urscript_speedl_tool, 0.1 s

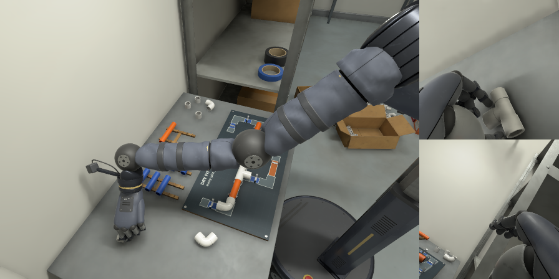R 465 549 736, -86 50 11, -50 -86 6, 96, tips 15 -12 123, 21 106 124, 4 106 125, -13 107 122, -28 104 102. L -234 680 287, -1 100 0, 6 0 100, 24, tips 15 -20 124, 15 -74 126, 6 -43 74, -10 -40 66, -21 -39 60. Camera 700, -1 73 68, 100 1 0

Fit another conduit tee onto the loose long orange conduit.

speedl(in_tool([0.000, 0.000, 0.000, 0.00, 0.00, 0.00]), a=5) # right
rq_move(0) # right
set_thumb([0.000, 0.000, 0.000]) # right
set_index([0.000, 0.000, 0.000]) # right
set_middle([0.000, 0.000, 0.000]) # right
set_ring([0.000, 0.000, 0.000]) # right
set_little([0.000, 0.000, 0.000]) # right
speedl(in_tool([0.000, 0.000, 0.000, 0.00, 0.00, 0.00]), a=5) # left
rq_move(208) # left
set_thumb([0.000, -0.025, 0.000]) # left
set_index([0.000, 0.030, 0.000]) # left
set_middle([0.000, 0.000, 0.000]) # left
set_ring([0.000, 0.000, 0.000]) # left
set_little([0.000, 0.000, 0.000]) # left
